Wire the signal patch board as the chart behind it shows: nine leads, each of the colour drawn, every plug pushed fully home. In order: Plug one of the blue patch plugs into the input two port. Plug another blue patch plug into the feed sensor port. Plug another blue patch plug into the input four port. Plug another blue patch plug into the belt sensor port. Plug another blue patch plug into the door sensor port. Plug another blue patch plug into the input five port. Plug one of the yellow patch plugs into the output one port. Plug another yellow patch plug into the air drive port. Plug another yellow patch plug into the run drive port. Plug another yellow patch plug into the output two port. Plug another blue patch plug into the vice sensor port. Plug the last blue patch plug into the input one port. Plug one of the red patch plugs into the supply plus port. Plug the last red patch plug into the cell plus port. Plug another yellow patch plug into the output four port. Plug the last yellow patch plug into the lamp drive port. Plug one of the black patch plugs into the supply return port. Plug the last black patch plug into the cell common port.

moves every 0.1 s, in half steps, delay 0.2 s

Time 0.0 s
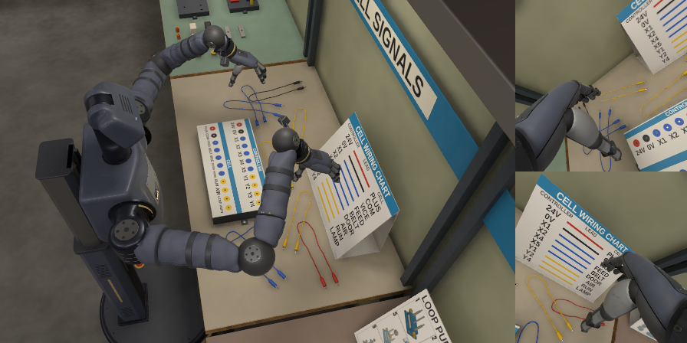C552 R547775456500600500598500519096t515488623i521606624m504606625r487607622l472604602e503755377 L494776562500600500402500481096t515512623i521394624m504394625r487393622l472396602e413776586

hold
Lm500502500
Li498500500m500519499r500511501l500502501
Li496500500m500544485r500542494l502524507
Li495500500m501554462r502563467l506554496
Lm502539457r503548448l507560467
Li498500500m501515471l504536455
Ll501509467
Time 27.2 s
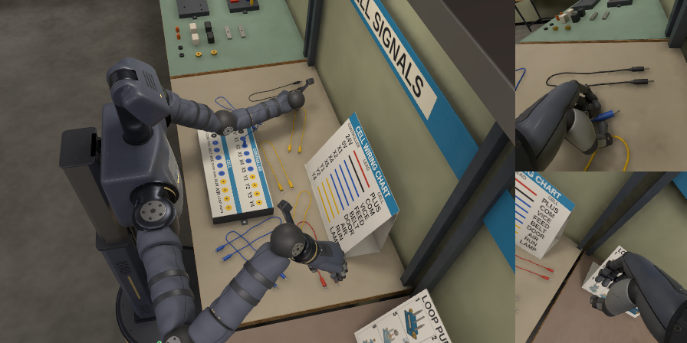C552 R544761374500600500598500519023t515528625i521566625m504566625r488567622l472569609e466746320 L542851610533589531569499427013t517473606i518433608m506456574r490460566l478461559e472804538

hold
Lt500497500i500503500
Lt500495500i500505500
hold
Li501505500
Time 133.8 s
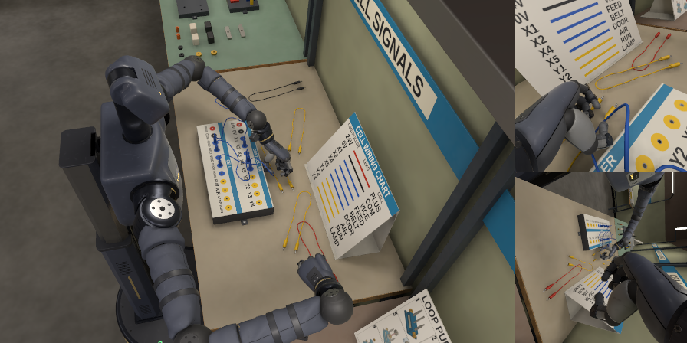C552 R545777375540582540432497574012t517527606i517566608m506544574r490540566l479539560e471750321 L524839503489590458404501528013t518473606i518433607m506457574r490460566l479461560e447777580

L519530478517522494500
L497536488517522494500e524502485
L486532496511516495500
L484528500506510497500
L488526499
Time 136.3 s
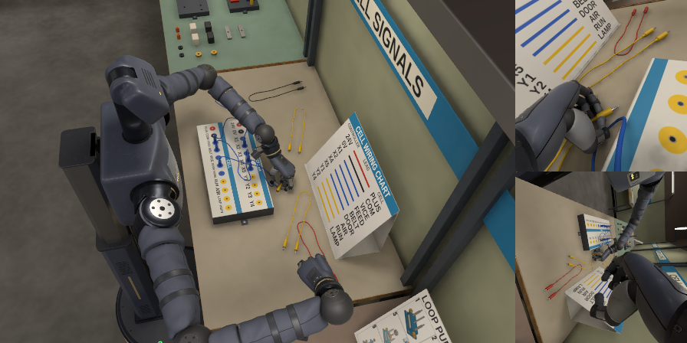C552 R545778375540582540432497574012t517527606i517566608m506544574r490540566l479539560e471750321 L525851498487596475412500547000t518464605i519443607m506457569r490460561l479461555e455781574

hold
Lt502482489m500500497r500499498l500499498
L498490502
L498460502t502483490i503517489m500499498r499499498
L500426500t502485491i503516490l500499499
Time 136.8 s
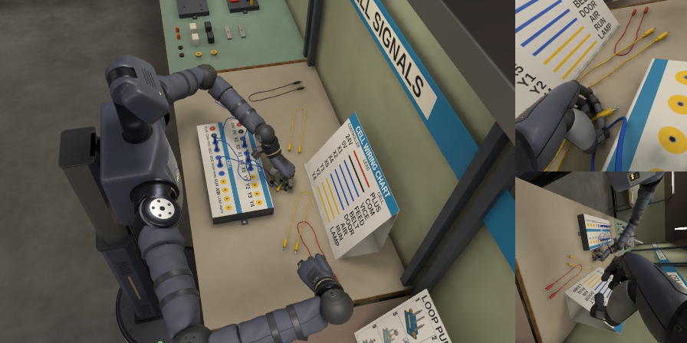C552 R545778375540582540432497574012t517527606i517566608m506544574r490540566l479539560e471750321 L525851499486596475412500547000t517464606i519444608m506457564r490459557l479460552e455780574

L496402500t501489494i502512493m500499498r500499499
L492398499501492504500t501492496i502509495m500499498r500499499l500499499
L490410499502478514500t501490495i502511494m500499499r500498499
L490428499504466521500t501488494i502512493
L492446499505460523500t502487493i503514492
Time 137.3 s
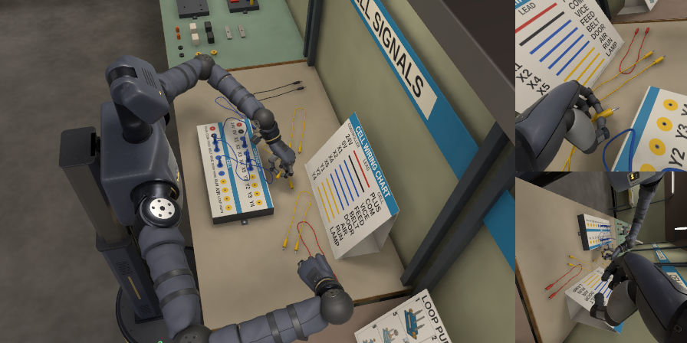C552 R545777375540582540432497573012t517527606i517566608m506544574r490540566l479539560e471750321 L524827498484595474408496540000t517464606i519444608m506455562r490457555l478458550e454771579

L492458499505458523500t502485491i503515490l500500501
L490466501505458525500t503484490i504516489
L490470501505460525500
L490476501505460523500
L490480499507460523500t502486492i503515491
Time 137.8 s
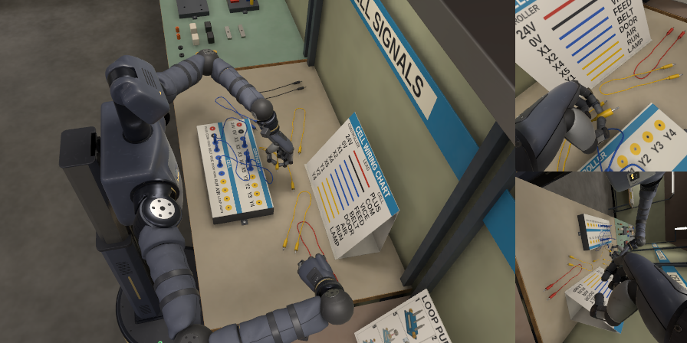C552 R545778375540582540432497574012t517527606i517566608m506544574r490540566l479539560e471750321 L521815498474592470404474502000t517464606i518444609m506455562r490456555l478458551e459766577

L490484499507460525500t501490495i502510494l501500500e532482484
L490484501505458525500t501489494i502511493
L490488503505458523500t501490495i502510494
L490490501505460523500t501493496i502508495
L490490501505460523500
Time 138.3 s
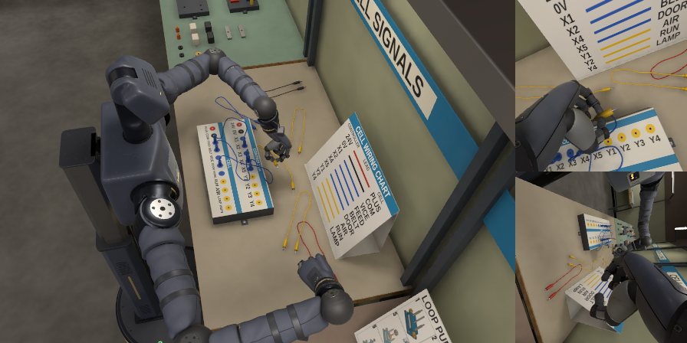C552 R545778375540582540432497574012t517527606i517566608m506544574r490540566l479539560e471750321 L518811498467587463419455464000t517464606i518444609m506455562r490456555l478458551e466762574

L488492501505460523500
L488496501505458525500t501492496
L488496501505458525500
L490496503507460523500
L488498501507460523500
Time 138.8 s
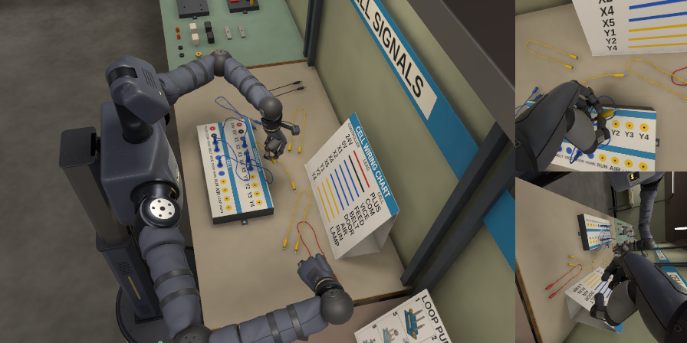C552 R545778375540582540432497574012t517527606i517566608m506544574r490540566l479539560e471750321 L514809498465582454451442435000t517465606i519444608m506455562r490456555l478458551e471761570

L488500501505460523500e513492490
L488500501505460523500e513480492
L488500503505458523500e511478493
L488500503505458525500e508470497
L488502503505460525500e506482497
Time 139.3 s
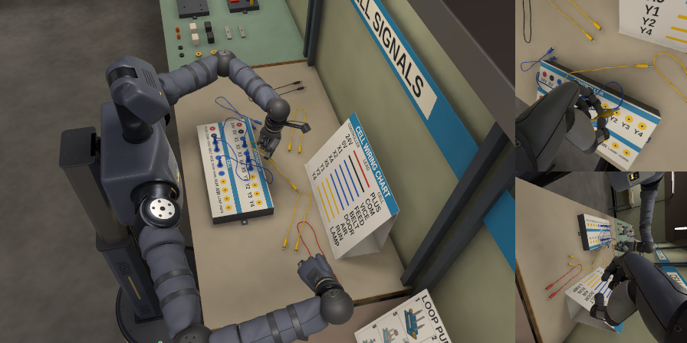C552 R545778375540582540432497574012t517527606i517566608m506544574r490540566l479539560e471750321 L511808498468577445492440420000t517465606i519444608m506455562r490456555l478458551e475758567

L488502501505460523500t502491495i501508495m500500501e504496497
L488504501505458523500t502492496i501508496
L488504501505458523500
L488506501503460523500
L488506503503460523500
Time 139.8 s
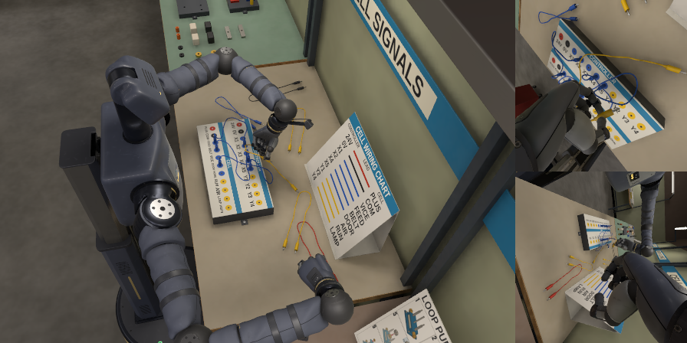C552 R545778375540582540432497574012t517527606i517566608m506544574r490540566l479539560e471750321 L508809498475574437537448423000t517465606i520444608m506455563r490456555l478458551e476756566

L488506503505460523500
L486508500505460523500
L488510501505458523500
L488512501505458525500
L488514501505460525500
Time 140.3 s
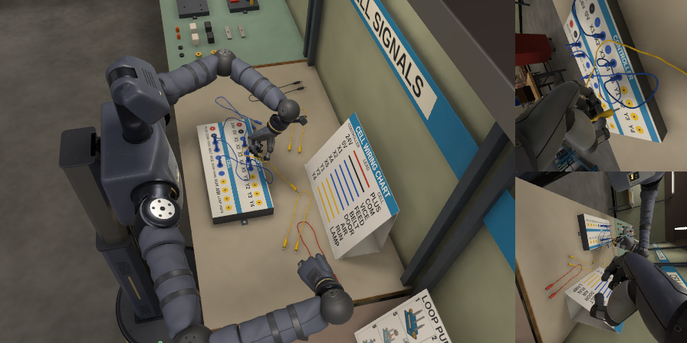C552 R545778375540582540432497574012t517527606i517566608m506544574r490540566l479539560e471750321 L505811498485572433573463443000t517465606i520444609m506455563r490456555l478458551e473760568

L488516501505460523500
L488518501505458523500
L488522501505458523500
L488526501503460523500
L490530501504460521500
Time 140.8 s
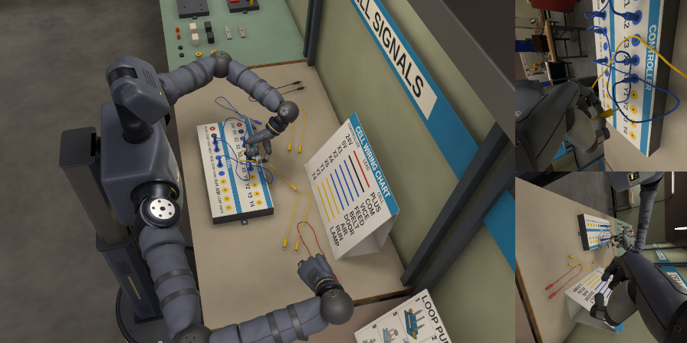C552 R545778375540582540432497574012t517527606i517566608m506544574r490540566l479539560e471750321 L502816498495574433596485476000t518465606i520444609m506455563r490456555l478458551e469764571

L492532499504464519500
L492536499504474515500
L494542499501486508500
L498536502
L500524500
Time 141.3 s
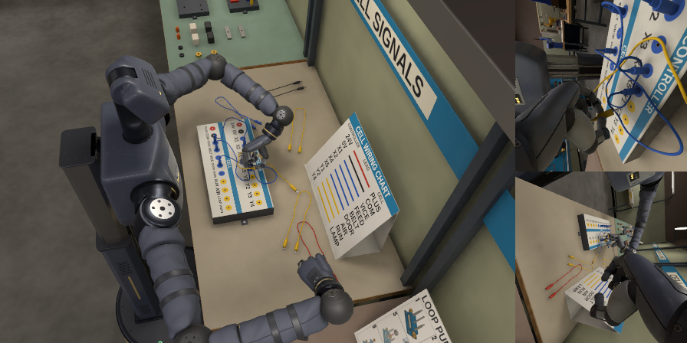C552 R545778375540582540432497574012t517527606i517566608m506544574r490540566l479539560e471750321 L500826498502576435600500503000t518465606i520444609m506455563r490456555l478458551e465769573

L500512500
hold
L498502500
hold
hold
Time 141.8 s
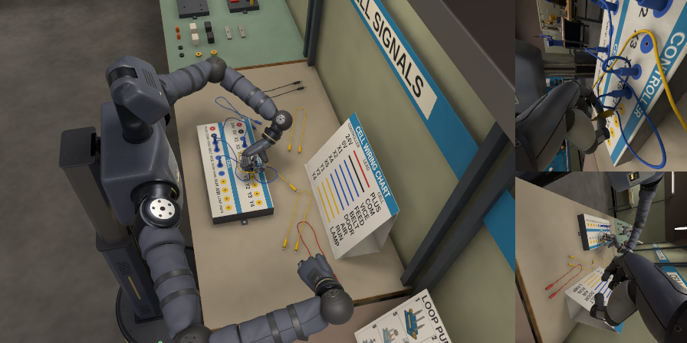C552 R545778375540582540432497574012t517527606i517566608m506544574r490540566l479539560e471750321 L500829498502575434600500503000t518465606i520444609m506455563r490456555l478458551e465771572

hold
L500486502
L500472502502498500500
L500466500
L500470498500500500500
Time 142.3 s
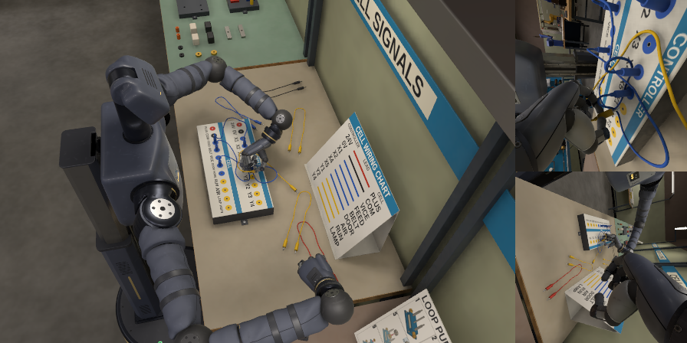C552 R545778375540582540432497574012t517527606i517566608m506544574r490540566l479539560e471750321 L500826498502576435600500504000t518465606i520444609m506455563r490456555l478458551e464769573

L500482500
hold
hold
L500500500
L500496500
L500484500
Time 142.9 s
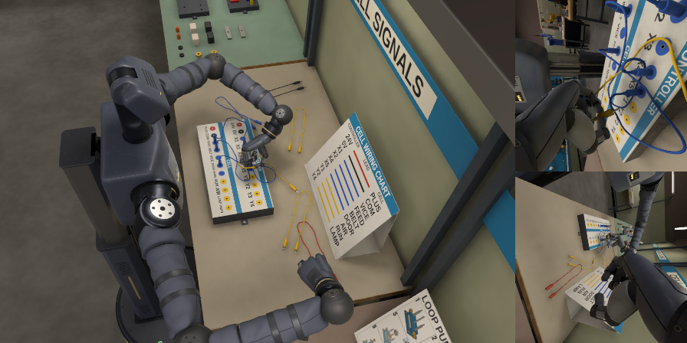C552 R545778375540582540432497574012t517527606i517566608m506544574r490540566l479539560e471750321 L500822498502576435600500504000t518465606i520444609m506455563r490456555l478458551e464768573

L498472500
L492462497
L487462494
L483486494
L481512494
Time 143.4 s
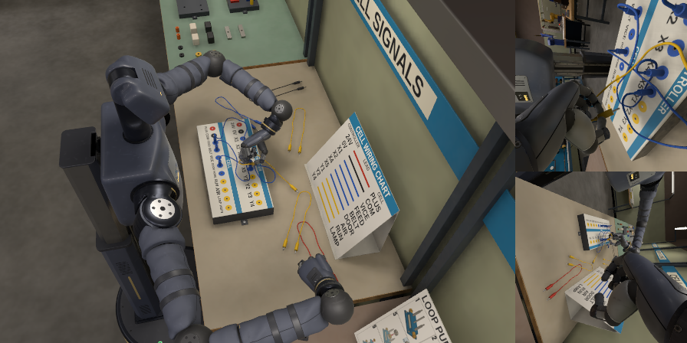C552 R545778375540582540432497574012t517527606i517566608m506544574r490540566l479539560e471750321 L499815497503576435600500504000t518465606i520444609m506455563r490456555l478458551e463765575

L486534496
L494544499
L502542502
L506536503
L506530503
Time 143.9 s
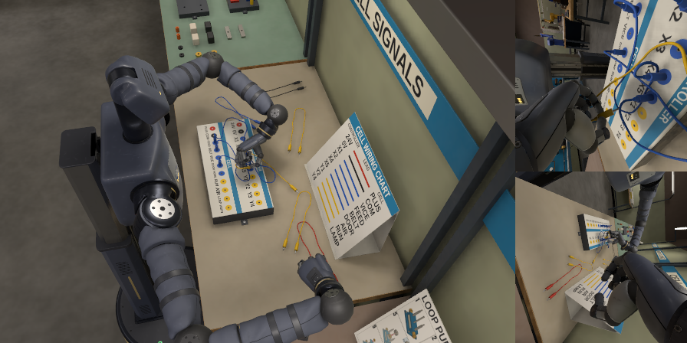C552 R545778375540582540432497574012t517527606i517566608m506544574r490540566l479539560e471750321 L496823497502576435600500504000t518465606i520444609m506455563r490456555l478458551e462768575

L506524503
hold
hold
L500500500
hold
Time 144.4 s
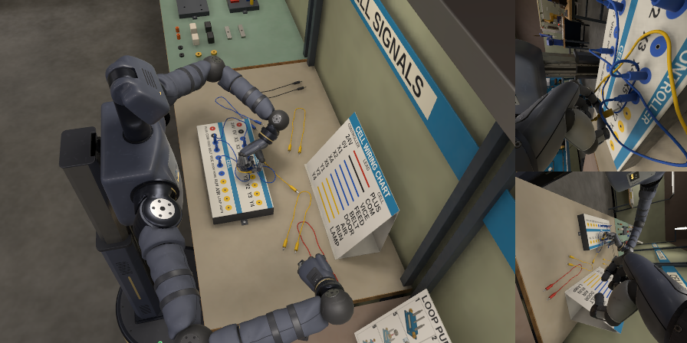C552 R545778375540582540432497574012t517527606i517566608m506544574r490540566l479539560e471750321 L497828497502576435600500504000t518465606i520444609m506455563r490456555l478458551e463771573

hold
L504504500
L510508499498500500500
L514510500
L512510499
L506508497
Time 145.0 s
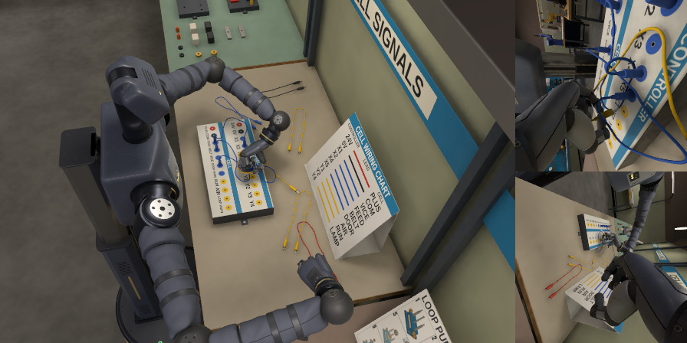C552 R545778375540582540432497574012t517527606i517566608m506544574r490540566l479539560e471750321 L499829497502575434600500504000t518465606i520444609m506455563r490456555l478458551e464771572

L500506496
L497504496
L497502496
L497504494
L497506494
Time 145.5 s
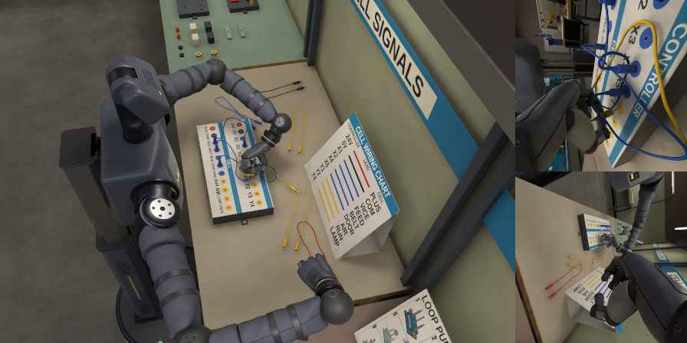C552 R545778375540582540432497574012t517527606i517566608m506544574r490540566l479539560e471750321 L500831496503575434600500504000t518465606i520444609m506455563r490456555l478458551e465772571

L495506491
L495504493
L500504498
L505504505498500500500
L503500508486500500500
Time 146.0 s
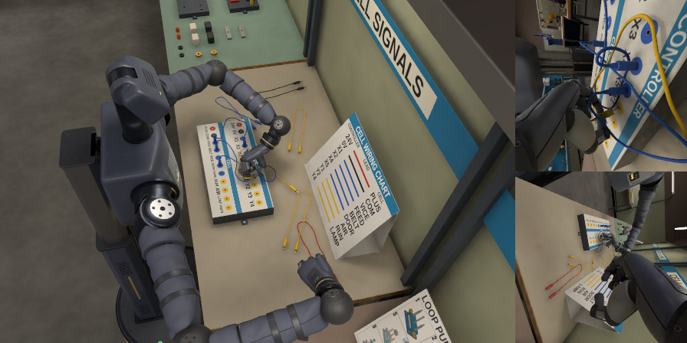C552 R545778375540582540432497574012t517527606i517566608m506544574r490540566l479539560e471750321 L499832495502575434600500504000t518465606i520444609m506455563r490456555l478458551e465773571

L501498510476500499500
L501498512472500499500t500492496
L500498514472500499500
L500498516482500498500
L500498516494500499500
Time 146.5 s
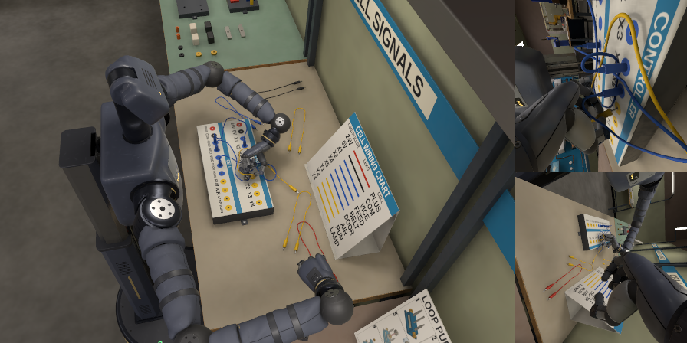C552 R545778375540582540432497574012t517527606i517566608m506544574r490540566l479539560e471750321 L500831497503561420600500504000t517465606i520444609m506455563r490456555l478458551e461777572

L500500516
L500502514t502490495i501510493
L501504510t502488494i501512492
L502504502t502487493i502514491
L500504500t502485492i501515490
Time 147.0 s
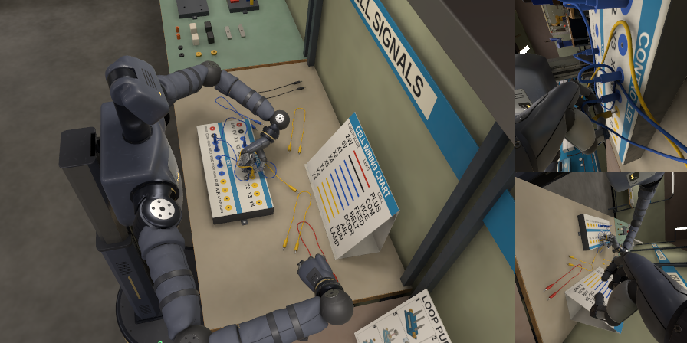C552 R545778375540582540432497574012t517527606i517566608m506544574r490540566l479539560e471750321 L499831500503558419600500504000t517464606i521443609m506455563r490456555l478458551e459776574

L502504498t503484491i500517489
Lt503485491i502516489
L500502500t504484491i504517489
Lt504483490i504518488
hold
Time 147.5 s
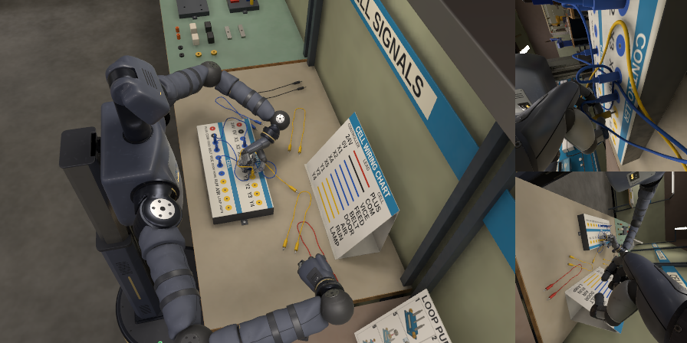C552 R545778375540582540432497574012t517527606i517566608m506544574r490540566l479539560e471750321 L500832500503558419600500504000t516464606i519443609m506455563r490456555l478458551e459777573

L500502500t504482489i504518487
L500506500502500502500t505478486i505522483
L498512500501500504500
L500516502501500504500
L501518504503500506500
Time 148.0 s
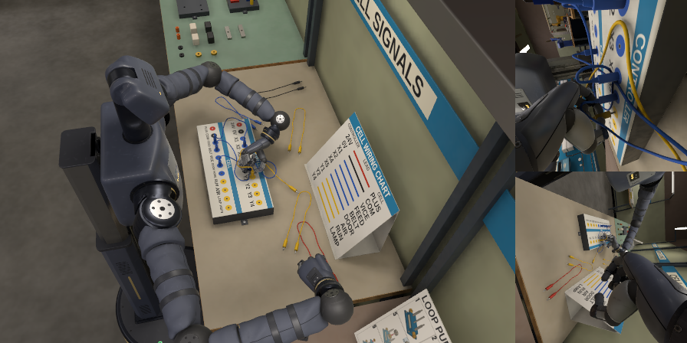C552 R545778375540582540432497574012t517527606i517566608m506544574r490540566l479539560e471750321 L499832500502559419600501504000t515464606i518443609m506455563r490456555l478458551e460777573

L501516504503500506500
L502518502503500506500
L501518504503500506500
L499518506503500506500
L501518506503498506500
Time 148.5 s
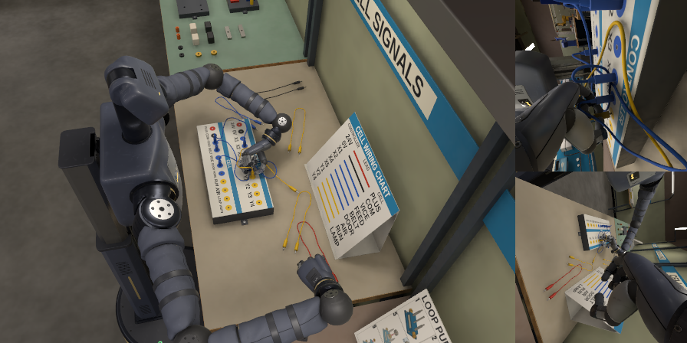C552 R545778375540582540432497574012t517527606i517566608m506544574r490540566l479539560e471750321 L500834500498561421600507503000t514463606i518443609m506455563r490456555l478458551e462778571

L503518506
L501512506500500498500
L499512508497500492500
L501512506495500489500
L501514504495500489500
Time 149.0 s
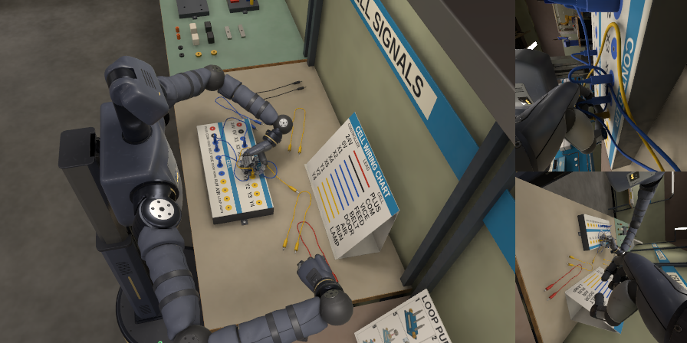C552 R545778375540582540432497574012t517527606i517566608m506544574r490540566l479539560e471750321 L500835500499561421600507503000t514463606i518443609m506455563r490456555l478458551e462778571

L501514504499498496500
L500514502502498502500
L500512502
L498508502
hold
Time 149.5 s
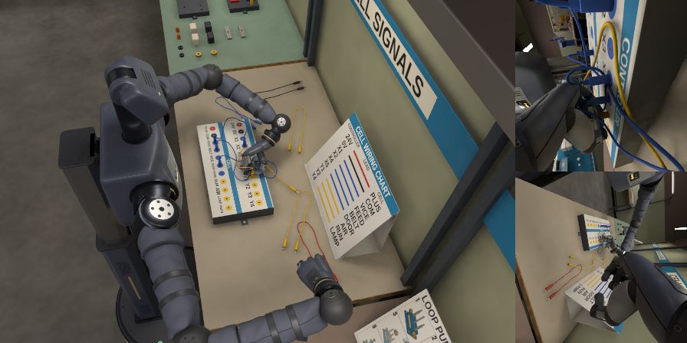C552 R545778375540582540432497574012t517527606i517566608m506544574r490540566l479539560e471750321 L500835500500560420600504504000t514463606i518443609m506455563r490456555l478458551e461778572

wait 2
L500504500t506481488i505520485r500501501l500500501
L500502500t504492496i502509492m500501505r500500503l500500503
Lt503504499i500496497m500502508r500502507l501502506
L500496502t503509502i499491499m500501506r500503508l501502507
L499474510t502511503i499490500m500500504r500502506
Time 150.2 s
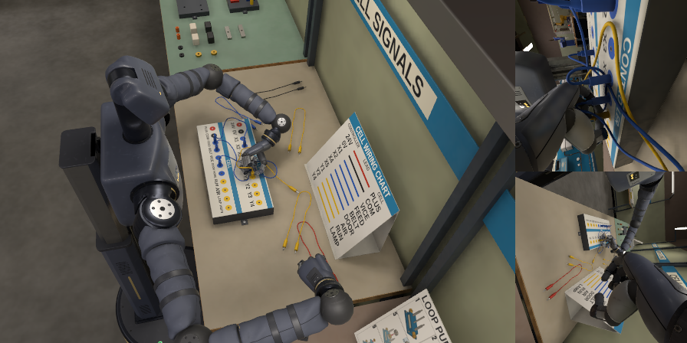C552 R545778375540582540432497574012t517527606i517566608m506544574r490540566l479539560e471750321 L500835500501560420600504504000t516464605i518442608m506457567r490457559l478459554e461778572

L498446518t501507501i499494501m500500504r500501504l500501503e492468519
L498418532t500502499m500499505r500500503
L499400544500498500500m500500503
L501394559504488502500r499500500
L501394573505476505500t500499500r500500499
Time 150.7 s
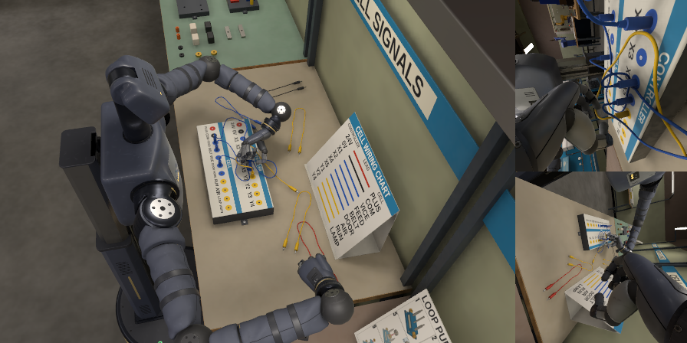C552 R545778375540582540432497573012t517527606i517566608m506544574r490540566l479539560e471750321 L500818507502560420600504505013t517473607i517433608m506457574r490460567l478461560e457770578

L499402587507466507500
L498414595509458507500
L501426603511452509500
L503436607511448509500
L503446607511446509500
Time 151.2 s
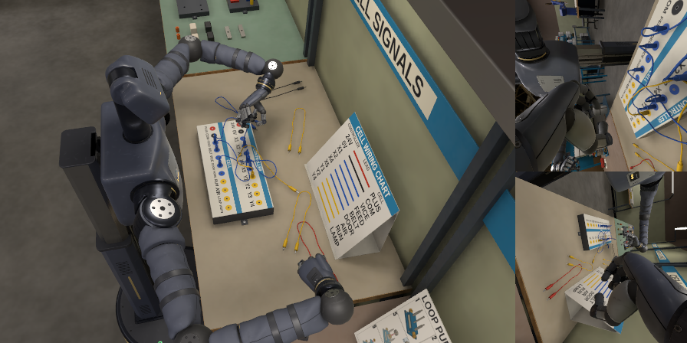C552 R545778375540582540432497573012t517527606i517566608m506544574r490540566l479539560e471750321 L501794531524568430592508538012t518473607i517433608m506457575r490460566l478461560e438756588

L501454603513446510500
L502460599513446510500
L503464593513446508500
L504470579513448508500
L502476563511452507500
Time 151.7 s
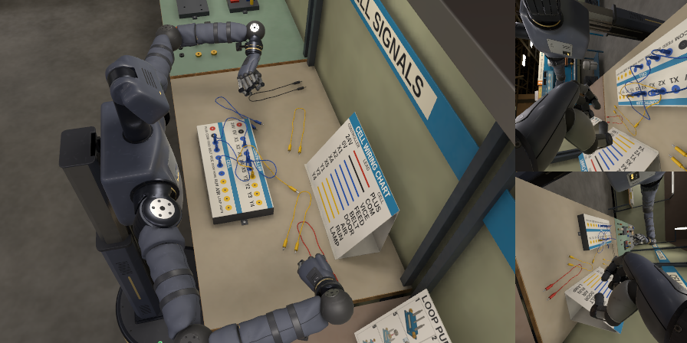C552 R545778375540582540432497573012t517527606i517566608m506544574r490540566l479539560e471750321 L502781560547577457560507580012t518472607i517433608m506457575r490460566l478461560e421750591

L501486540509462507500
L501492522507472505500
L501496510504484502500
hold
hold
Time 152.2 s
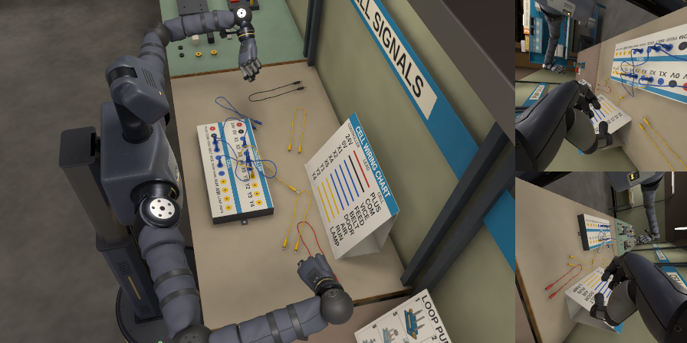C552 R545778375540582540432497574012t517527606i517566608m506544574r490540566l479539560e471750321 L503778571553583479532503595012t518472607i517433608m506457575r490460566l478461560e413748591

hold
B500500503
B500500510
B500500522
R500500502 B500500534
B500500544
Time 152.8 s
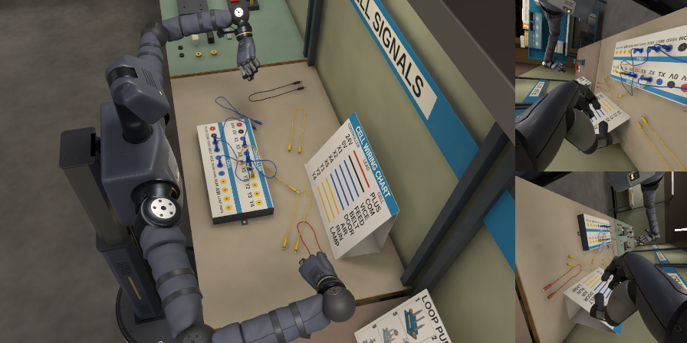C552 R547778379539582541430497571012t517527606i517566608m506544574r490540566l479539560e475750323 L499778574553583481529503596012t518472607i517433608m506457575r490460566l478461560e409748591

R500500504 L498500504 B500500553
R500500504 B500500561
B500500568
R500498502 L498500500 B500500572
B500500576
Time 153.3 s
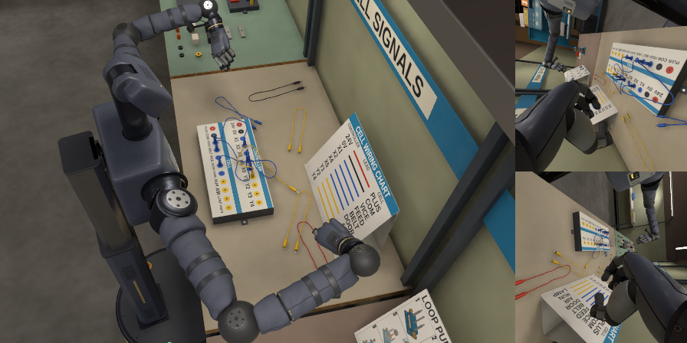C552 R559778410529582548417497555012t517527606i517566608m506544574r490540566l479539560e500750339 L471778590556583493508503600012t518472607i517433608m506457575r490460566l478461560e379748587

B500500577
R500500500 B500500577
B500500576
B500500573
B500500567
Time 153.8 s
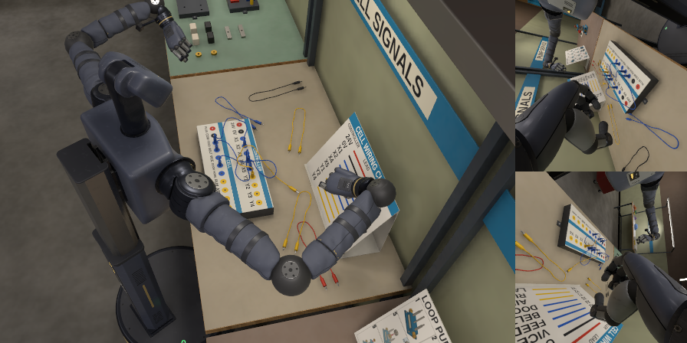C552 R564778454514583555404497529012t517527606i517566608m506544574r490540566l479539560e528750370 L428778601556582509479503598012t518472607i517433608m506457575r490460566l478461560e341748572

B500500559
R500500498 B500500551
B500500542
R500500496 B500500532
L502500500 B500500521
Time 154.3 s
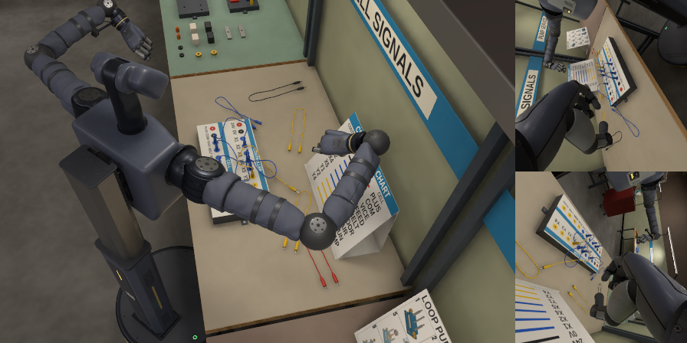C552 R560778486502583556400497508012t517527606i517566608m506544574r490540566l479539560e543750396 L395778601553582521459503591012t518472607i517433608m506457575r490460566l478461560e317748554

L504500500 B500500510
R502500496
hold
hold
hold
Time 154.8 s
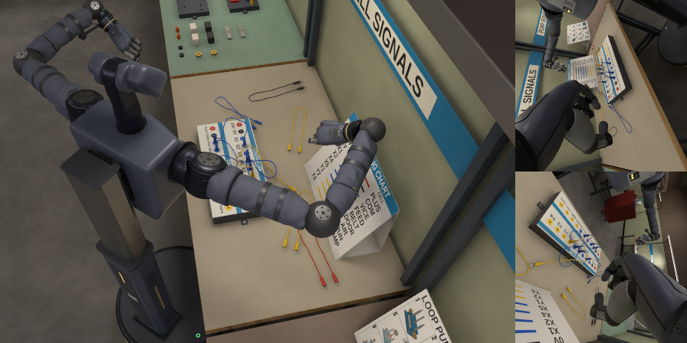C552 R558778492500582557400497504012t517527606i517566608m506544574r490540566l479539560e545750401 L390778600552582523455503589012t518472607i517433608m506457575r490460566l478461560e313748550

L500500500
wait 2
R496494503491492495500
R491490507481484492500
R482488514471476486500
R475490519466472484500
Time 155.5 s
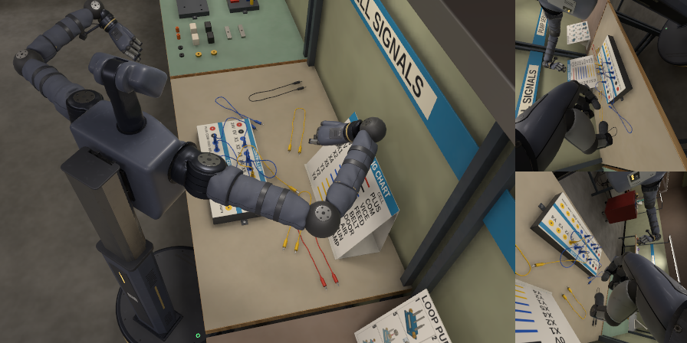C552 R558777492500585553400500500012t517527606i517566608m506544574r490540566l479539560e546751406 L390778600552582523455503589012t518472607i517433608m506457575r490460566l478461560e313748550

R469494522462468481500
R465498522458468481500e517490593
R465504522460468481500e512468582
R465508520464470481500e504446567 Le498500500
R463516520464470483500e498434562
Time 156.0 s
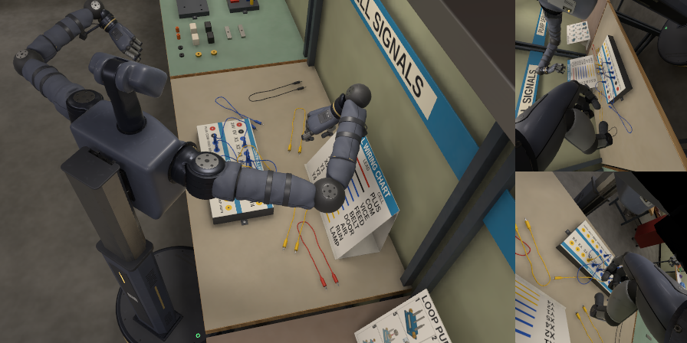C552 R550776496504598521405510470012t517527606i517566608m506544574r490540566l479539560e551749428 L390778600552583523455503589012t518472607i517433608m506457575r490460566l478461560e313748550

R461528521462468483500e493434574
R461552521460468481500e489458587
R461578523460468481500e484480597
R465602520464470483500e478488596
R472618515469474486500e472494593
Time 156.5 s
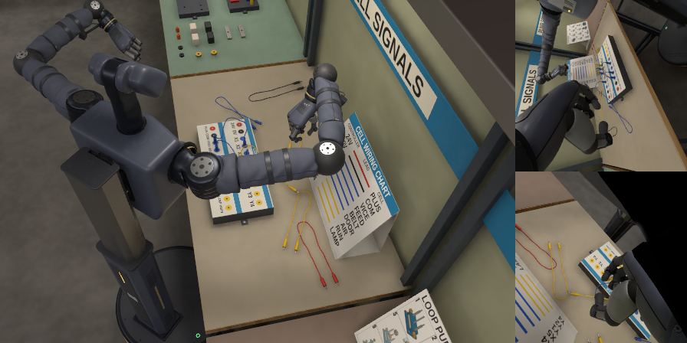C552 R541785500519597488421509440012t517527606i517566608m506544574r490540566l479539560e549736450 L390778600552582523455503589012t518472607i517433608m506457575r490460566l478461560e313748550

R481626508477482489500e474518583
R487630504485486492500e477548570
R492624503491490495500
R494616501
R496598500
